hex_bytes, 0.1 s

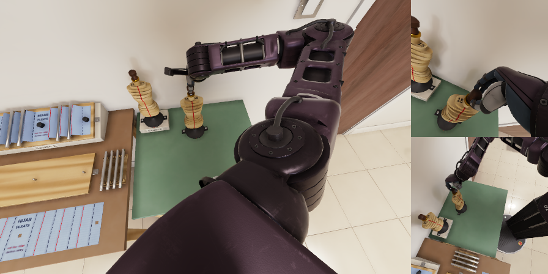R -54 432 450, -17 99 0, 0 0 100, 20, tips 12 23 104, 20 56 105, 5 55 104, -8 36 47, -18 35 42. Base. Head -49 61. Camera 730, 0 87 49, 100 0 0

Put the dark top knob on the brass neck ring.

7FC80A8007EC81684DEEA800800800800800800800800800800800800800800800800800800800800
